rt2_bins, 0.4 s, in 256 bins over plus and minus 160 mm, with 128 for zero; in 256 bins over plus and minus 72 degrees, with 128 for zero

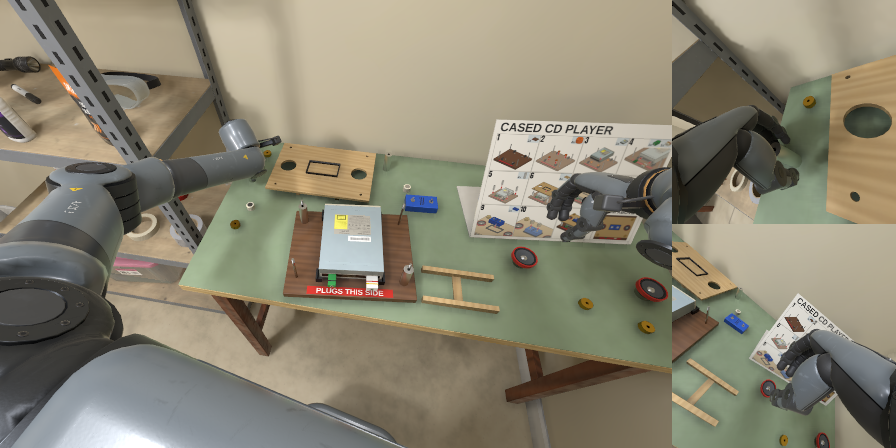R 542 -239 1083, -2 -1 -100, 98 22 -2, 30, tips 17 24 123, 26 70 124, 6 70 125, -13 40 67. L 670 499 859, -2 -1 -100, -67 -74 2, 38, tips 17 -20 123, 26 -74 124, 6 -74 124, -13 -40 66. Base. Camera 120 25 1494, 57 20 -80, 34 -94 0

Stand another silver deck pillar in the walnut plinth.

0 128 128 128 128 128 128 175 128 128 128 128 128 128 128 128 128 128 128 128 128 128 127 128 128 128 176 128 125 128 128 131 128 128 132 128 128 128 128 128 128 128
